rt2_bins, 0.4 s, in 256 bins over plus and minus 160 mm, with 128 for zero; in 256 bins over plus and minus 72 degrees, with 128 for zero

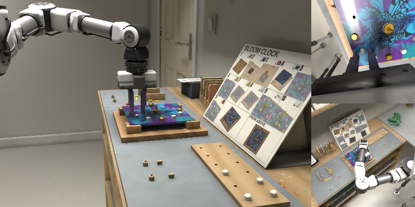R 625 -96 900, 0 0 -100, 87 -49 0, 23. Base. Camera 42 -823 1182, 65 71 -27, 74 -67 0

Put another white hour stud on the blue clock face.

0 120 64 131 128 128 128 184 128 128 128
